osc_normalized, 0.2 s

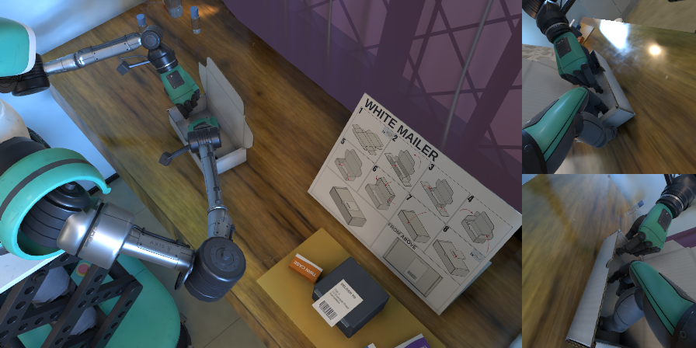R 476 -90 16, 23 -6 -97, 37 93 3, 46, tips 8 4 123, 14 87 125, 6 44 73, -10 40 65, -21 40 58. L 509 41 25, 14 -2 -99, 23 97 1, 4, tips 12 -32 124, 17 -56 123, 7 -45 59, -10 -43 56, -22 -42 51. Base. Camera -26 -786 1185, 39 39 -84, 70 -71 0

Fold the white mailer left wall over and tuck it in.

[-0.003, -0.004, 0.050, 0.000, 0.000, 0.000, 0.12, 0.000, 0.000, 0.000, 0.000, 0.000, 0.000, 0.000, 0.000, 0.000, 0.000, 0.000, 0.000, 0.000, 0.000, 0.000, -0.005, 0.005, 0.005, -0.028, -0.087, 0.000, 0.77, 0.006, 0.046, 0.001, -0.006, -0.043, 0.007, 0.000, 0.001, 0.024, 0.001, 0.007, 0.013, -0.002, 0.006, 0.007, 0.000, 0.000, 0.000]
